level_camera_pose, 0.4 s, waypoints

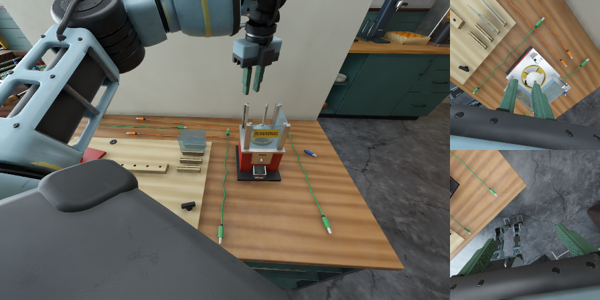R 393 115 18, -1 100 0, 85 1 -53, 110. L 76 211 461, -3 100 6, 87 -1 49, 26. Base. Head 32 45. Camera 521, 0 71 70, 100 0 0
R598529254499600500585501447110 L519553365497600506587499549026 B500500500 E500500

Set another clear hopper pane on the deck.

R598529255500600500585500447110 L496565367504600497559500581026
